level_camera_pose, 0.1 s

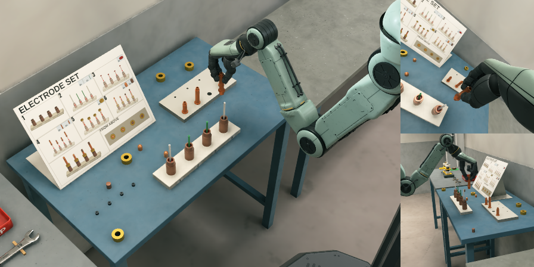R 73 1171 1319, -1 100 1, -72 -1 69, 5, tips 20 44 148, 31 68 150, 8 66 149, -14 51 67. Base. Camera 1402, 0 74 68, 100 0 0
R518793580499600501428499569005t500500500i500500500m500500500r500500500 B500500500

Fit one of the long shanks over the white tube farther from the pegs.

R520791573500600500427500569000t502515495i498491497m500493497
